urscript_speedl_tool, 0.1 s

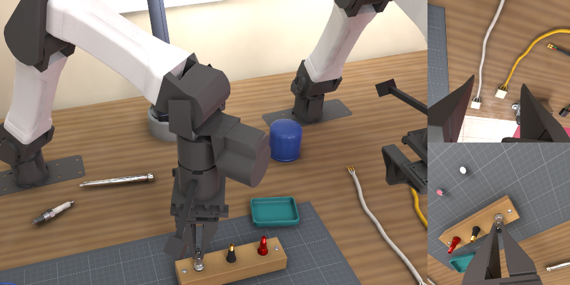R -27 578 466, -1 100 0, -100 -1 5, 9. L 314 537 590, 2 100 0, 96 -2 28, 75. Camera 647, 0 62 78, 100 1 0

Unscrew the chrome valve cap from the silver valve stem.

speedl(in_tool([0.000, 0.000, 0.000, 0.00, 0.00, -0.03]), a=5) # right
rq_move(255) # right
speedl(in_tool([0.000, 0.000, 0.000, 0.00, 0.00, 0.00]), a=5) # left
rq_move(0) # left
